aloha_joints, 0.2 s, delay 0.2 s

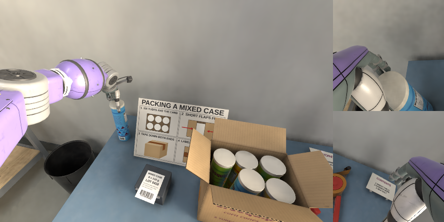R joints 111 78 -85 93 -105 64 -152, 521 -450 402, 0 0 -100, 99 -17 0, 96, tips 15 -12 123, 21 106 124, 4 106 125, -13 107 122. L joints 101 45 -104 46 71 -51 58, 636 470 236, -4 -5 -100, -72 -69 6, 87, tips 15 5 124, 24 -97 126, 6 -98 125, -10 -40 66. Torso joints 492. Base. Head 20 38. Camera 134 29 682, 74 27 -62, 34 -94 0
[1.770, 0.780, -1.822, 0.806, 1.237, -0.897, 1.015, 0.91, 0.015, 0.005, 0.124, 0.024, -0.097, 0.126, 0.006, -0.098, 0.125, -0.010, -0.040, 0.066, 1.940, 1.366, -1.488, 1.628, -1.840, 1.124, -2.658, 1.00, 0.015, -0.012, 0.123, 0.021, 0.106, 0.124, 0.004, 0.106, 0.125, -0.013, 0.107, 0.122, 0.492, 0.000, 0.000, 0.000, 0.348, 0.664]

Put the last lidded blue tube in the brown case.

[1.770, 0.781, -1.823, 0.807, 1.237, -0.897, 1.016, 0.75, 0.015, -0.005, 0.124, 0.024, -0.090, 0.126, 0.006, -0.089, 0.125, -0.010, -0.040, 0.065, 1.939, 1.366, -1.488, 1.628, -1.840, 1.124, -2.658, 1.00, 0.015, -0.012, 0.123, 0.021, 0.106, 0.124, 0.004, 0.106, 0.125, -0.013, 0.107, 0.122, 0.492, 0.000, 0.000, 0.000, 0.346, 0.662]
